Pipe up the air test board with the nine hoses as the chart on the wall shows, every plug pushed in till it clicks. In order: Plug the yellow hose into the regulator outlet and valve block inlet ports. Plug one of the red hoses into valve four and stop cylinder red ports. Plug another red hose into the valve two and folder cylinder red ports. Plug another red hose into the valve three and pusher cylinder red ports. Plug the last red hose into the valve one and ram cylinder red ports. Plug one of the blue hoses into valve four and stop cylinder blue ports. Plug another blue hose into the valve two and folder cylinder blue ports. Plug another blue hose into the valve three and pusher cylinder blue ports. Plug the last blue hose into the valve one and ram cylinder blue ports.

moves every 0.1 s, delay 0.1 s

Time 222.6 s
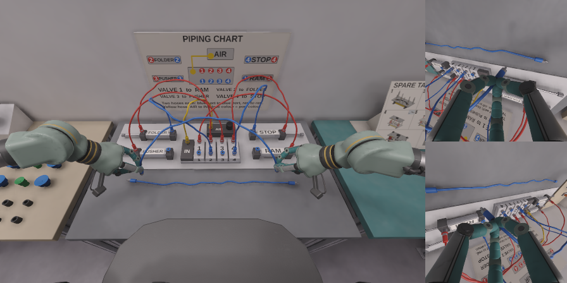C550 R547625330447574541431434530000t500496642i508500647m493501648e634564268 L434625329543585531426553459001t500508645i510497647m492498647e356560265 E500550

R455500503507506522500 L497499506508495481500
R450500510506504516500 L503499513506496486500
R444500519504503510500 L511500521504497491500
R441501530e460535551 L521501531
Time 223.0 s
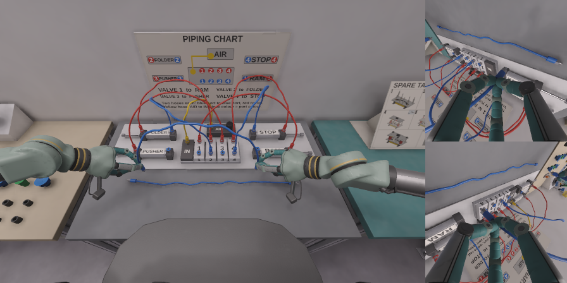C550 R531625333435558549449419528000t500496642i508500647m493501648e629577274 L434625332556572540440569460001t500508645i510497647m492498647e354562261 E500550

R442504537 L529504539
R451508543 L531509547
R462513544500500500500 L528513552
R478516542 L519516551t500496498i489503495m511504494
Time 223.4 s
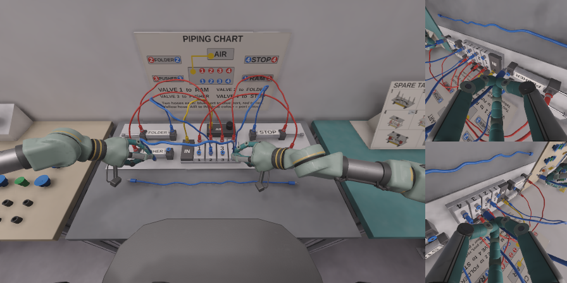C550 R515626343434556550451417528000t500496642i508500647m493501648e618584287 L442627343558570541442571460001t500508645i510497647m492498647e359566271 E500550

R490516536 L510515546t500495498i488504494m512505493
R498513527 L504512535t500495497i487504493m513505492
R500509519 L501509525t500494497i486505493m514506492
R501504510 L501505514t500493497i485506492m515506491
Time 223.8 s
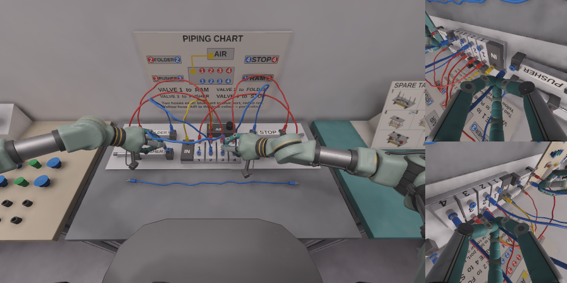C550 R509632356434556550451417528000t500496642i508500647m493501648e610586295 L446632359558570541442571460000t500507645i509498647m493498647e367570284 E500550

R501501505 Lt500493496i484506491m516507490
R501499501 Lt500492496i484507490m517508489
Lt500491495i483507489m518508488
Li482507488m519508487
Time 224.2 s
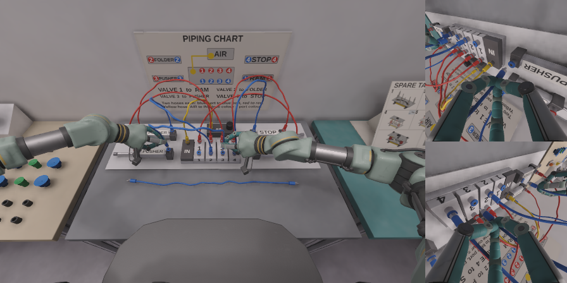C550 R509633359434556550451417528000t500496642i508500647m493501648e608585296 L446634363558570541442571460000t500506644i508498647m493499647e369572286 E500550

Lt500490495i481508488m520509487
Lt500490494i480508487m521509486
Lt500489494i479509486m522510485
R501499498 L502498498t500488493i478510485m523511484
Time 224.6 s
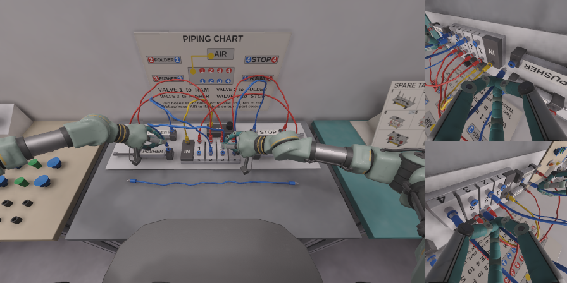C550 R509633359434556550451417528000t500496642i508500647m493501648e608585296 L446634363558570541442571460000t500506644i508498646m493499647e369572286 E500550

Li477510484m524511483
Lt500487492i476511483m525512482
R501499499 Lt500486491i476511482m526512481
Lt500485491i475512481m527513480
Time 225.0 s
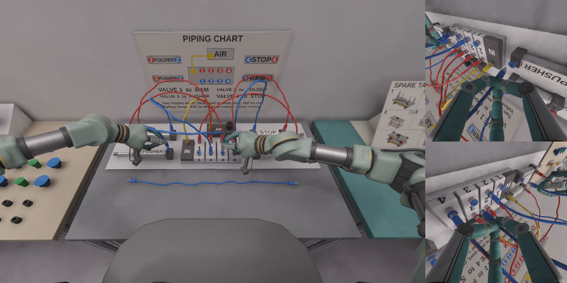C550 R509633359434556550451417528000t500496642i508500647m493501648e608585296 L447634363558570541442571460000t500506644i508498646m493499647e369572287 E500550

Lt500485490i474512480m528513479
Lt500484490i473513479m528514478
Lt500483489i472513478m529514476
Li472514477m530515476
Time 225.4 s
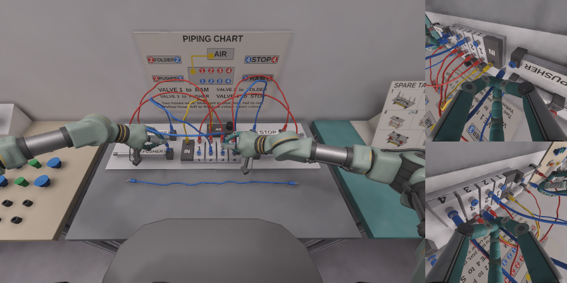C550 R509633359434556550451417528000t500496642i508500647m493501648e608585296 L447634363558570541442571460000t500505644i508498646m493499647e369572286 E500550

Lt500482488i471514476m531515474
Lt500481487i470515475m532516473
Li469515474m532516472
Lt500480486i469516473m533517471
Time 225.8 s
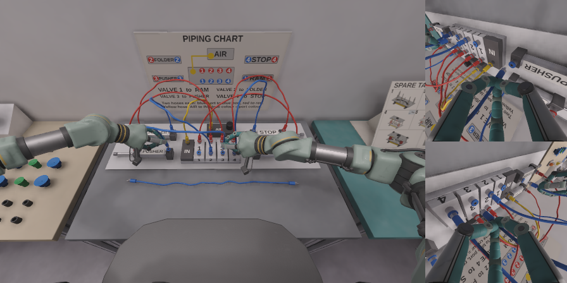C550 R509633359434556550451417528000t500496642i508500647m493501648e608585296 L447634363558570541442571460000t500505644i507498646m493498647e369572287 E500550

Li468516472m534517470
Lt500479485i467516470m534517468
Lt500478484i467517469m535518467
R501502497499500501500 L500501499499500503500i466517468
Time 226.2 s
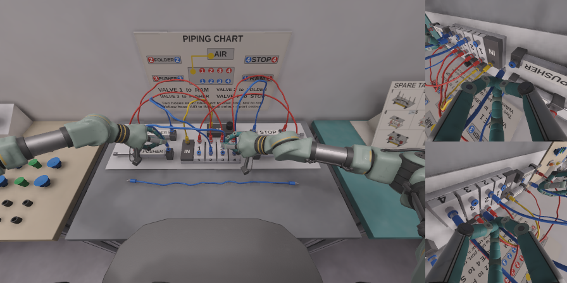C550 R509633359434556550451417528000t500496642i508500647m493501648e608585296 L447634363558570541442571460000t500505644i507498646m493498647e369572287 E500550

R502507495497500502500 L499505499497500507500
R502510496495500503500 L501507501495500511500
R501510501494500504500 L504506503494500513500
R500507505495500504500 L506504505495500511500
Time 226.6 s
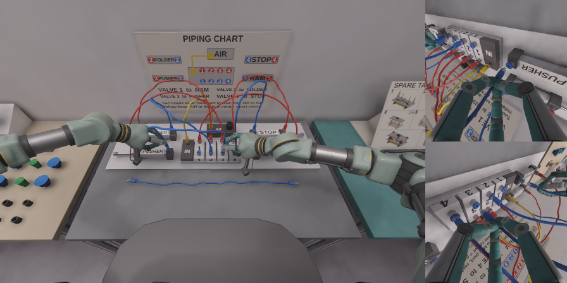C550 R510636358433556548453417531000t500496642i508500647m493501648e609586296 L446636363552576539437565458000t500504643i507498646m493498647e372570290 E500550

R499505506 L505503504
R499503505 L503503503e508496511
R498503503 L501503502e505500506
R498503502 L501502502e505500506
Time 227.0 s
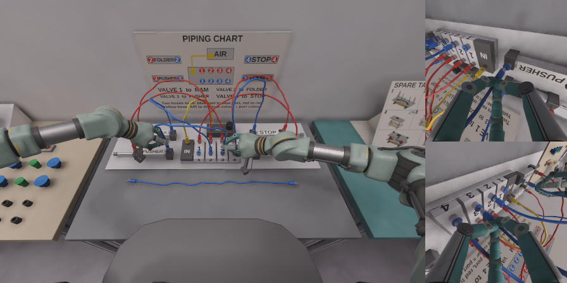C550 R509638360431556546456417534000t500496642i508500647m493501648e607585297 L447638364546581536432558455000t500504643i507498646m493498647e374569294 E500550

R498503502 L502502501
R498503502 L502503501
R499504502 L502503500
R499503501497500496500 L501503500497499503500
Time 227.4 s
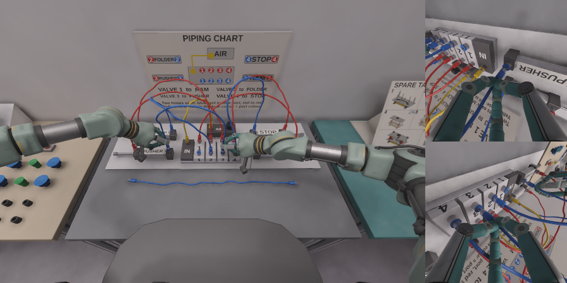C550 R508638361431556546456417534000t500496642i508500647m493501648e606585298 L448638365546581536432558456000t500504643i507498646m493498647e375569295 E500550

R499502500493500489500 L501502499492499508500
R499500499489500483500 L501502500488499513500
R499500499487500479500 L502502499486500516500
R499500499486500478500 L502502499486500516500
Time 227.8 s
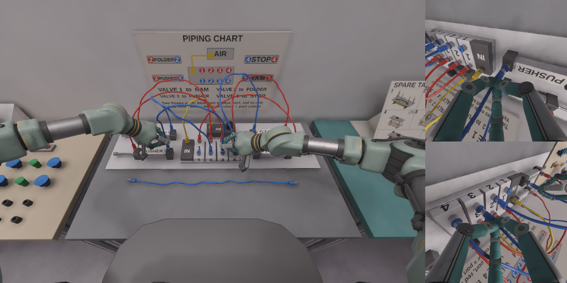C550 R508639362436564543449423538000t500496642i508500647m493501648e604580303 L448639366541586531429551452000t500504643i507497646m493498647e378568299 E500550

R499500499485499478500 L502502499486500517500
R499500498485499478500t500518487 L501502498488499514500
R499501498485499478500 L500502498
R499501498485500477500
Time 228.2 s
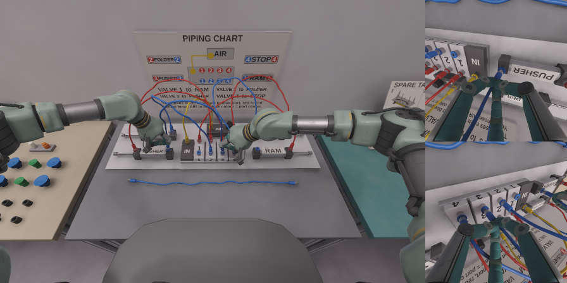C550 R508639362453582532433443548000t500497642i508501647m494502648e595567313 L448639366525595518422531446000t500504643i507497646m493497647e386562307 E500550

R499502498485500477500
R499502498488500481500
hold
R501503498
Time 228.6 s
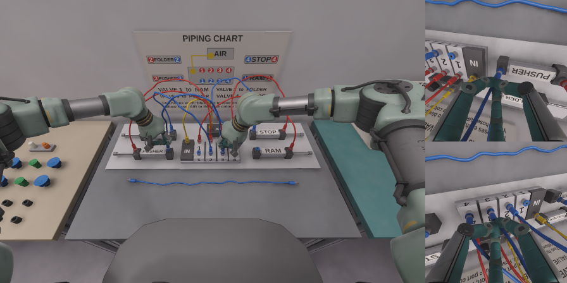C550 R508638361475595517422470555000t500497642i507501647m494502647e580556321 L448639366522596515421527444000t500504643i507497646m494497647e388561308 E500550

hold
Rm536481465
hold
Li467518469
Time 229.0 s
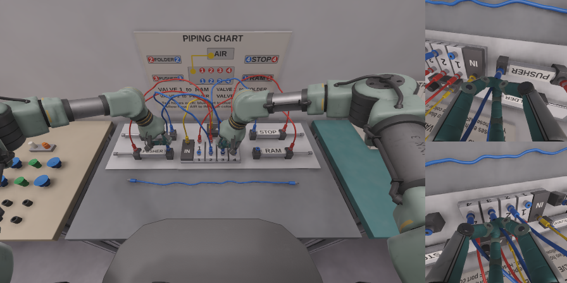C550 R508638361478596516421473555000t500497642i507501647m494502647e579556322 L448639365522596515421527444000t500504643i507497646m493498647e388561308 E500550

Lm535519466
hold
hold
L499504499
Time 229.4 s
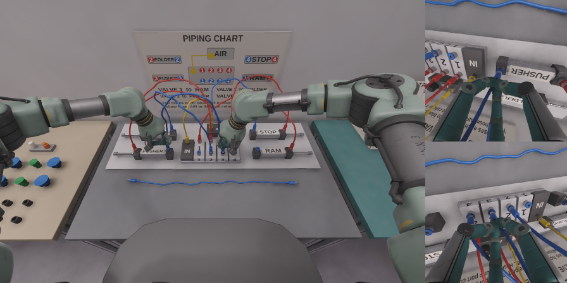C550 R508639361478596515421473555000t500497642i507501647m494502647e579556322 L448639365522596515421527444000t500504643i507497646m493498647e388561309 E500550

L499506500
R501505499 L499508499
R501506500 L499510499
R501509500 L499511498
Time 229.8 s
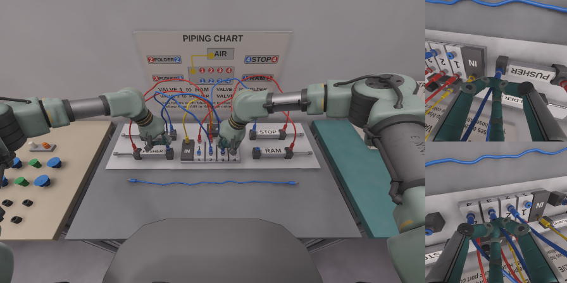C550 R508639362478596516421473555000t500497642i507501647m494502647e578556322 L448640366522596515421527444000t500504643i507497646m493498647e388562309 E500550

R502511499 L499514498t500481487i468517472m534518469
R502514499 L498516497t500484490i472515477m530516475
R503515499 L498518498t500488492i476513482m526513480
R503517499 Lt500491495i481510487m522511485
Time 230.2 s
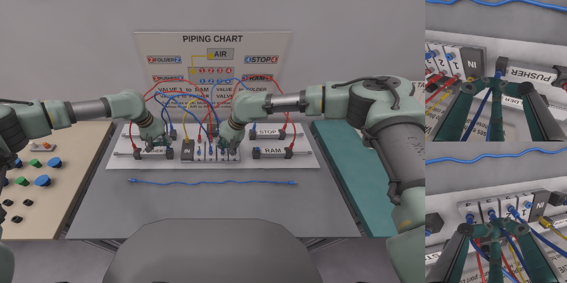C550 R507640363477596516421472555000t500497642i507502647m494502647e578557323 L448641367522596516422528444000t500504643i506497646m493498647e388563309 E500550

R503518498t500515490i467484471m533483471 Lt500495498i486508492m517508490
R503516498t500512493i470485476m530484476e495508501 Lt500499500i491505496m511505494
R502515497t500509495i474487480m526486480 L499514497t500500501i493504497m509504495
Rt500505498i478489485m522488485
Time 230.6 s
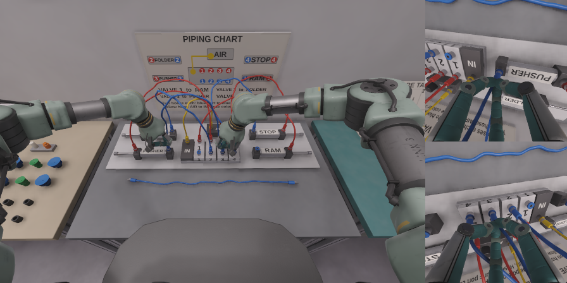C550 R507641363477596517421472555000t500497642i507502647m494503647e578558323 L448641367522596516422528444000t500505644i507496646m493497647e388563310 E500550

Rt500501500i483492490m517491490 Lt500499500
Rt500498502i489495494m512494494 Lt500499499
Rt500497502i490496495m510495495
R500500501500500500500 L500500501500500500500
hold
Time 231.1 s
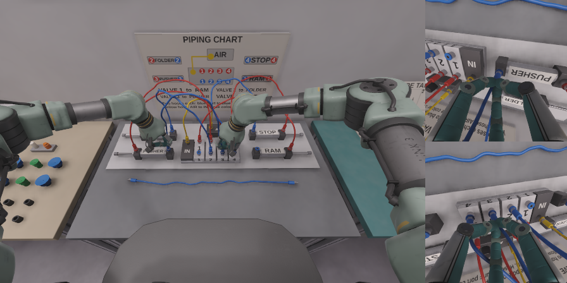C550 R508642363477596517421472555000t500495643i508503648m494503647e578558323 L448642367522596516422528444000t500506644i507496646m492497647e388564310 E500550

Lm510505495
Rt500500501i488496493m512494493 Lt500497499i491504496m512505494
Rt500501500i486495493m513494493 Li489504495m513505494
Rt500502499i485495492m514493492 Lt500495498i488505494m514506492
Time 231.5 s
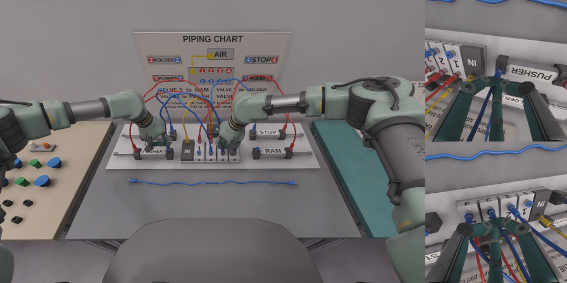C550 R507640363477596517422471555000t500494644i508502648m493502647e578557322 L448641367523596517422528445000t500506645i508497646m492498647e388563308 E500550

R502505499t500503499i484494491m515493491 L500504498i487506493m515506491
R503512497498500498500t500503498i483493490m516492490 L499510497498500501500t500494497i486506492m516507490
R504518496497499497500t500504498i482493489m517491489 L499516496498500502500t500493496i485507491m517508489
R504519495t500505498i481492489m518491489 L498517496i484507491m518508489
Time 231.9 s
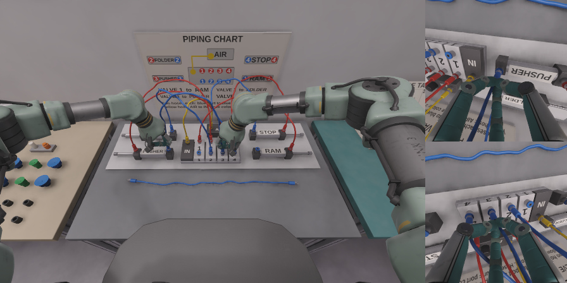C550 R507641363477596517422472555000t500495643i508502648m494502647e578557322 L448641367523596516422528444000t500506644i507497646m492497647e388563309 E500550

Rt500505498i481491488m519490488 Lt500492496i484508490m519509488
Rt500501500i486494492m514493492 L498515497498500502500t500497498i489505494m513506492
Rt500498502i489496495m511495495 Lt500499500i492503497m510504495
hold
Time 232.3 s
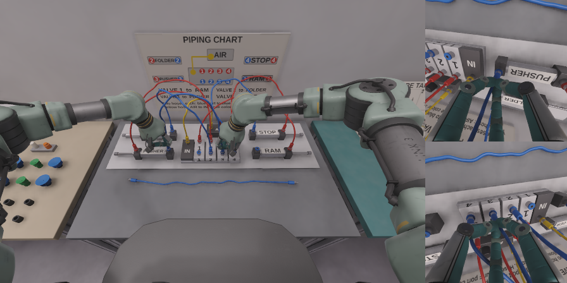C550 R508642364478596516421473555000t500495643i508503648m494503647e577558324 L448642368522596517422528444000t500505644i507496645m492497647e388564310 E500550

Rt500498501 Lt500499500
R502515497
R501511497i489495494 L500510498
R501505497 L502504498
R501500497 L502499498
R501498497 L502496498i492504497
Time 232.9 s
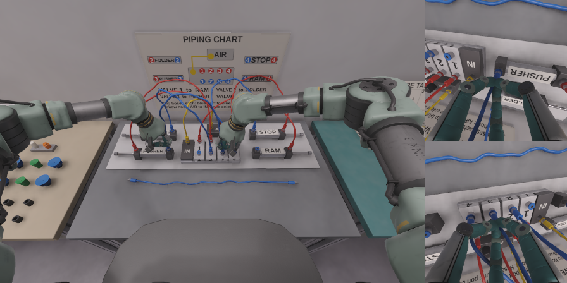C550 R508641362478596515421474555000t500494643i508502648m494503647e578557323 L448641367522596516421527444000t500506645i507496646m492497647e389563310 E500550

R501498497t500498502i492497496m507496496 L501496498t500501500i495502498m508503496
Rt500495503i498502498m500501498 Lt500505501i500499499m502499498
Rt500492503i504505499m494505499 Lt500508501i505496500m496496498
Rt500492502i504506498m494506499 Lt500507502i505495501m496495499
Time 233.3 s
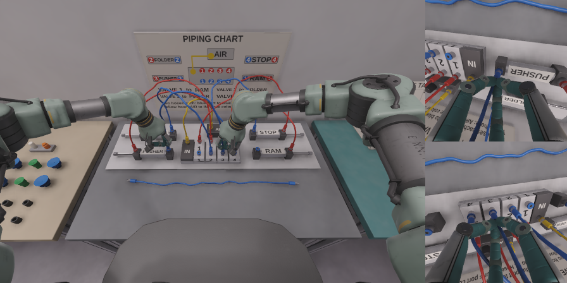C550 R508640361479597515421474555004t500489646i510503647m491503646e578556322 L448640365521597515421526444004t500511645i509497645m490497647e388562308 E500550

Ri504506499m494506500 Li506494501m496495499
Lm497496500
Ri501501500m496503500 Lt500501500i501499500m499499500
Rt500497500i503501500m495503500 Lt500503500i502499501m498499501
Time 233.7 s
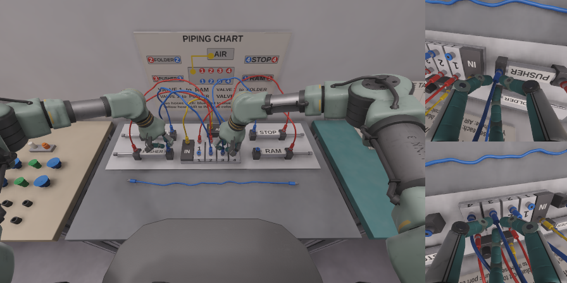C550 R508641361479597514420475555016t500485646i514508646m486509646e578556321 L448641365521597515421526444015t500515647i514492646m486492646e389562308 E500550

R502498498m495503500 L500498497t500503500
R503498497 L499498497i502499500m498499500
R506497496 L496497495
R509496494 L492495493
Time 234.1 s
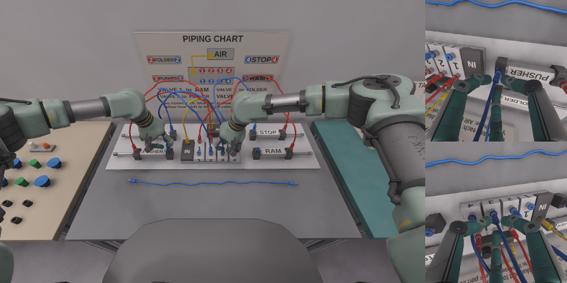C550 R508640360479597514420475555022t500482646i516509646m482511646e578556321 L448640365521597515421526444019t500518647i515491647m485491647e388562308 E500550

R514491490m500500501 L487490490
R518485486m501499500 L483485486
R521478478499499499500m502498500 L480479477499501502500
R523474470499499497500m502498500 L479474466499503504500
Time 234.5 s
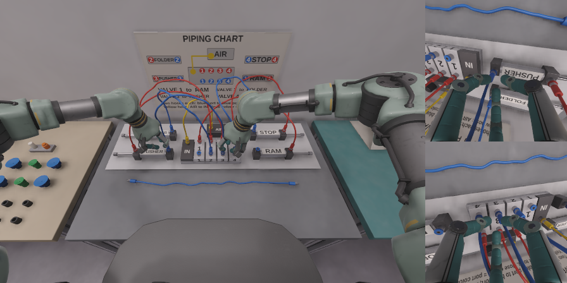C550 R513638357479597515420475555023t500482646i516509646m482511647e582554320 L443637361521597515421526444020t500518647i516491647m484491646e384560305 E500550

R519478463497496492500m502498500 L484477458498506509500
R513485460496493487500 L491484453496509513500
R510493461494491483500 L497493453495511517500
R514497464493491481500 L498497455494512519500
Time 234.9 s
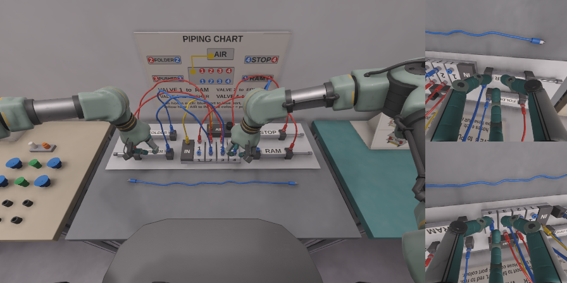C550 R519631345490599510415486550021t500482646i516509646m484509647e586544319 L438631347510599511414514450020t500518647i516491647m484491646e378553300 E500550

R523499471493491481500 L497499463494512519500
R531499478493490481500 L495499471494512519500
R537499484493490482500 L494499480494512519500
R540499489493490481500 L493499486494512520500
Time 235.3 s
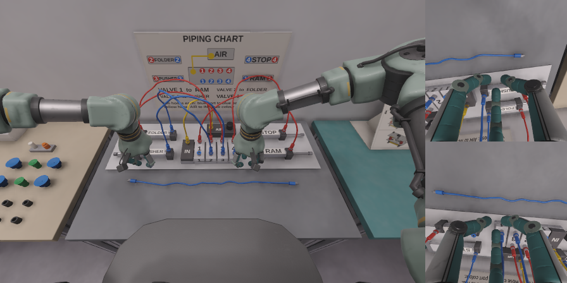C550 R528631336511599502409509541021t500482646i516509646m484509647e582538319 L435631336489599504408492463020t500518647i516491647m484491646e382548304 E500550

R541499491493491481500 L493499490494512520500
R540500492494490481500 L492500492495512520500
R539503492494490481500 L492503492495512519500
R539507492494490481500e496510503 L492507492495512519500
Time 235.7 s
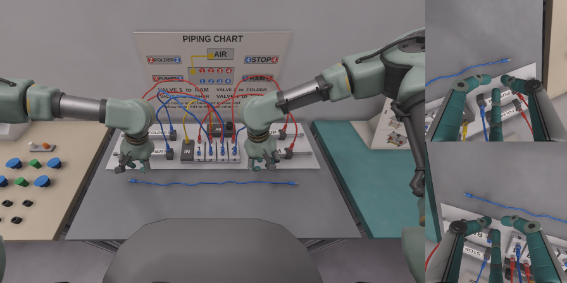C550 R542631333532595497409531529021t500482646i516509646m484509647e579535320 L432631333468595501408469477020t500518647i516490647m484491646e391545311 E500550

R540516493494491481500e499526504 L492515492495512519500
R540525493494491481500e502538504 L492524493495512519500
R540533495494491482500 L492532496495513519500
R538537498494490482500 L492536502495512519500
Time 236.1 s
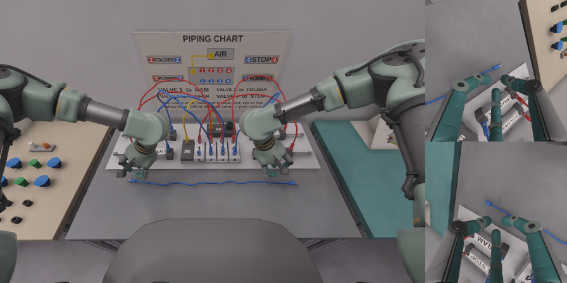C550 R556638331551586495416551517021t500482646i516509646m484509647e579544321 L428638331448586502415449492020t500518647i516491647m484491646e402548317 E500550

R531536502494491483500e495550502 L493537506495511518500e533540513
R523534503495492485500e495553500 L495535509496510515500e527542508
R514531504497495490500e496548498 L497531509497507510500
R507527503499497494500e494535498 L499527508
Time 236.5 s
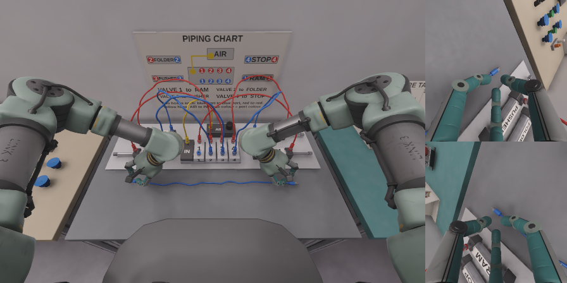C550 R565650332566575495425566505021t500482646i516509646m484509647e578560321 L426650334434575504425434505020t500518647i516490647m484491646e412560320 E500550

R502518502 L499518505
R500509500
L500502500
hold
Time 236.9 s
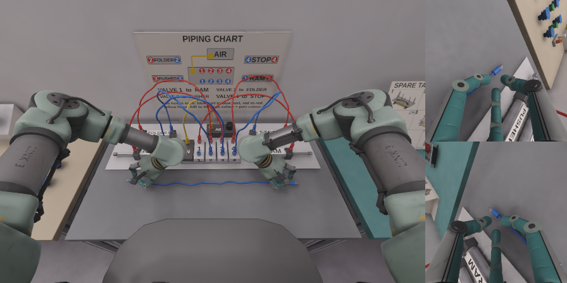C550 R566655333568574496427568504021t500482646i516509646m484509647e577565321 L426655336433574505426433506020t500518647i516490647m484491646e413565320 E500550

R500499499
hold
R503501499 L498501499500501500500
R508506499500500501500 L491506499500502500500
R513511499 L486512499500503500500
R513516499500499501500 L485516499501504500500
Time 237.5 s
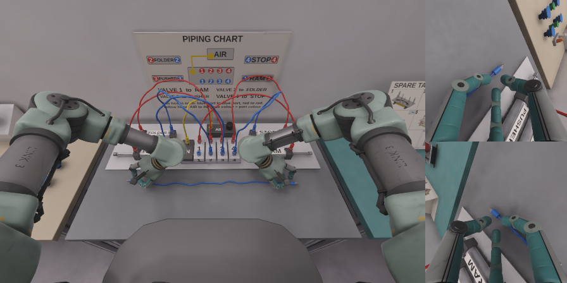C550 R566655333567574496426567505021t500482646i516509646m484509647e577565320 L425655336433574505426433506020t500518647i516490647m484491646e413566320 E500550

R510517499 L489517499501504500500e487522490
R506515499 L494515499e491523491
R503511499 L497511499e493521492
R501507499 L499507499
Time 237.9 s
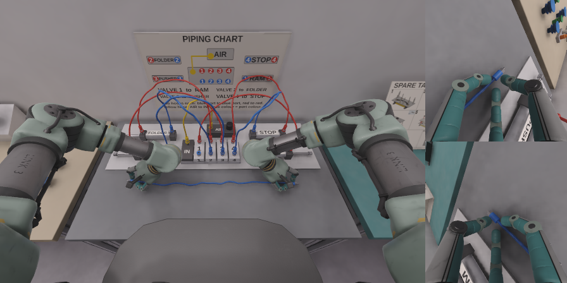C550 R570662333567574496426567504021t500482646i516509646m484509647e580571319 L421662336433574508426433509020t500518647i516490647m484491646e408573317 E500550

R500504499t500504500i497498500m504498500 L500504499t500494500i496503500m504502500
R500503499 L500503499
R500503499t500504500i497499500m504498500 Lt500494500
Rt500504500i497499500m504499500 L500502498t500494499i496501500m504501500
